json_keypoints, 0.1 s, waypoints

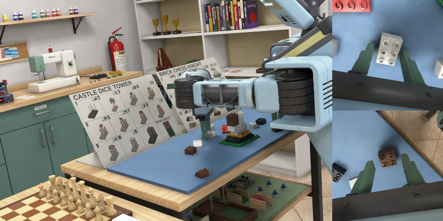R 354 -148 882, 0 0 -100, -83 56 -1, 48. L 575 25 848, 0 0 -100, -42 91 0, 47. Base. Camera -439 1209 1328, 70 -68 -23, -71 -69 -12
{"right": {"points": [353.5, -147.2, 1002.3, 382.0, -166.7, 882.5, 326.2, -128.5, 882.1]}, "left": {"points": [575.0, 25.0, 968.0, 560.8, 55.6, 848.1, 589.2, -5.2, 848.0]}, "base": [0.0, 0.0, 0.000]}

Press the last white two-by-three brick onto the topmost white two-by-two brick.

{"right": {"points": [352.2, -146.1, 1003.1, 381.7, -165.4, 883.5, 325.4, -127.9, 882.7]}, "left": {"points": [574.3, 24.9, 968.0, 568.4, 39.0, 848.0, 581.8, 11.4, 848.0]}, "base": [-0.3, -0.1, 0.000]}
